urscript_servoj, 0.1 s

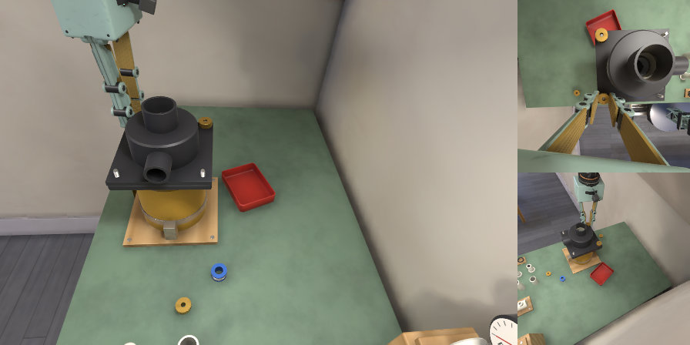R joints 28 43 90 -3 47 74, 780 -408 227, -1 -3 -100, -98 17 1, 26. Torso joints 166. Camera 250 -584 581, 70 -14 -70, -10 -99 9
servoj([0.4849, 0.7573, 1.5684, -0.0471, 0.8138, 1.2913])
rq_move(217)
set_torso([0.166])

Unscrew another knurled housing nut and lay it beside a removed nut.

servoj([0.4846, 0.7613, 1.5560, -0.0471, 0.8356, 0.9244])
rq_move(255)
